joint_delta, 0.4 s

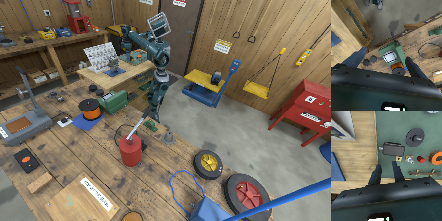R joints 59 95 -72 93 -88 77 33, 342 -563 997, 1 1 -100, -56 -83 -1, 30. L joints 151 56 -118 87 -59 115 -150, 390 357 1351, 0 0 -100, 0 100 0, 110. Torso joints 486. Base. Camera 433 1571 1887, -26 -67 -69, -96 25 12

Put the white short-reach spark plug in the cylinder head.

R490589386487550384243500 B500500500
